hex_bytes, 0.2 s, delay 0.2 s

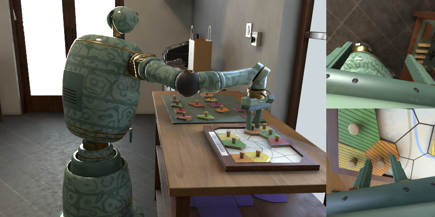R 367 401 1154, 0 100 0, -86 0 -51, 36. L -258 752 1841, 0 100 -1, 100 0 -9, 110. Base. Camera 1243, 0 28 96, 100 -2 0

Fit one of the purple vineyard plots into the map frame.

7EB7E37678007FE7E4AB9800800800800800800000800800800
